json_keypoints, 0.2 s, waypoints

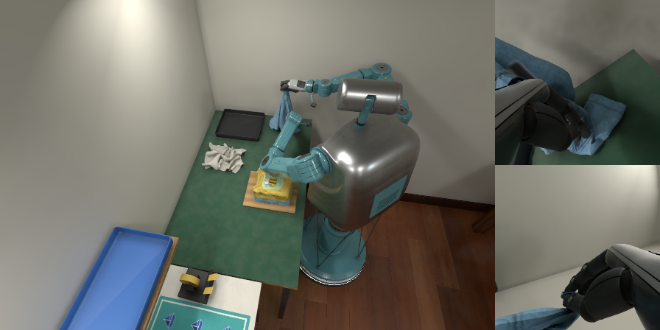R 614 -37 293, 79 14 -60, 33 73 60, 0, tips 18 43 123, 23 56 126, 5 53 124. L 539 -44 45, 6 -3 -100, -89 45 -7, 0, tips 13 -59 117, 20 -45 121, 3 -53 124. Base. Camera -353 736 1195, 55 -29 -78, -52 -85 -5
{"right": {"points": [519.7, -53.4, 364.6, 610.9, -44.3, 286.5, 617.5, -29.7, 298.5], "thumb": [17.9, 43.1, 122.8], "index": [22.7, 56.5, 125.5], "middle": [5.2, 53.2, 123.9]}, "left": {"points": [531.4, -40.9, 164.8, 529.9, -39.9, 44.4, 547.6, -49.0, 45.8], "thumb": [13.2, -58.8, 116.6], "index": [20.2, -45.4, 120.7], "middle": [3.5, -52.6, 124.1]}, "base": [0.0, 0.0, 0.000]}

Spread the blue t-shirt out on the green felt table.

{"right": {"points": [519.6, -53.3, 364.8, 610.8, -44.3, 286.8, 617.4, -29.6, 298.8], "thumb": [19.6, 72.3, 106.6], "index": [19.2, 33.3, 114.2], "middle": [5.1, 44.0, 119.1]}, "left": {"points": [531.2, -39.9, 164.9, 529.6, -39.0, 44.5, 547.4, -48.1, 45.9], "thumb": [17.7, -66.9, 111.5], "index": [19.6, -37.3, 116.7], "middle": [4.8, -45.6, 120.1]}, "base": [-0.1, -0.1, 0.000]}
